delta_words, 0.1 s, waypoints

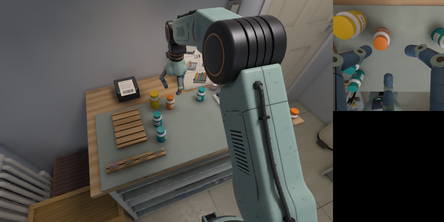R 38 505 577, 0 100 0, 98 0 -18, 61, tips 0 -39 146, 34 19 147, -33 19 147. Base. Head -19 50. Camera 1518, 0 76 65, 100 0 0

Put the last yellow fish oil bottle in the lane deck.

R left 50 down 6 away 6 ccw 11 close 1t500500500i500500500m500500500 B500500500 E503500
